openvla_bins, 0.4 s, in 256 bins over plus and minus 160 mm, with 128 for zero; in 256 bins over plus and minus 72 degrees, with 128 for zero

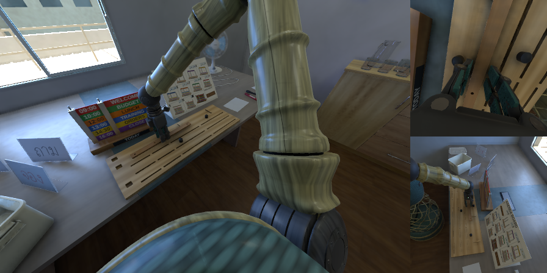R -224 -5 728, 2 71 71, 69 51 -52, 36. Camera 545, 0 -72 -69

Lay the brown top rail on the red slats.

128 130 129 128 128 128 0
